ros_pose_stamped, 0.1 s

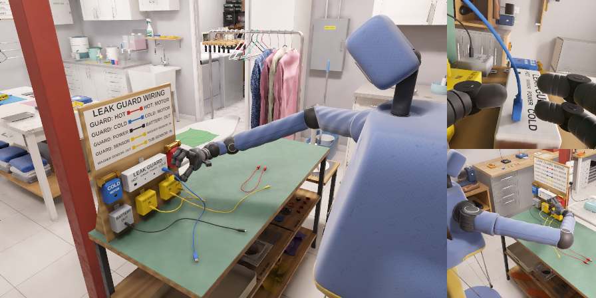R 865 -49 215, 3 100 1, -6 -1 100, 28, tips 0 -26 159, 15 24 160, -15 25 160. Base. Camera -22 801 843, 54 -74 -40, -81 -58 -2
pose: {position: {x: 0.8653, y: -0.0493, z: 0.2145}, orientation: {x: -0.012, y: 0.704, z: 0.709, w: 0.033}}
gripper: {position: 0.0281}
thumb: {thumb_x: 0.0000, thumb_y: -0.0260, thumb_z: 0.1589}
index: {index_x: 0.0152, index_y: 0.0245, index_z: 0.1600}
middle: {middle_x: -0.0152, middle_y: 0.0247, middle_z: 0.1596}
base: {forward: 0.0000, left: 0.0000, turn_left: 0.000}

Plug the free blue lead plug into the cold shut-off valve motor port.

pose: {position: {x: 0.8284, y: -0.0534, z: 0.2235}, orientation: {x: -0.013, y: 0.752, z: 0.658, w: 0.028}}
gripper: {position: 0.0280}
thumb: {thumb_x: 0.0000, thumb_y: -0.0265, thumb_z: 0.1584}
index: {index_x: 0.0152, index_y: 0.0249, index_z: 0.1600}
middle: {middle_x: -0.0152, middle_y: 0.0246, middle_z: 0.1597}
base: {forward: -0.0001, left: 0.0000, turn_left: 0.000}
